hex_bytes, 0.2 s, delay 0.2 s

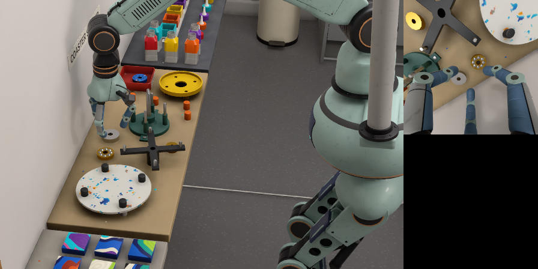R -214 957 1400, -1 100 -1, -97 -1 -25, 54, tips 0 -35 146, 30 17 146, -30 18 147. Base. Camera 1840, 1 57 82, 100 -2 0

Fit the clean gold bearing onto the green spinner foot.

8178008528008008009E9800800800800800800800800800800800800
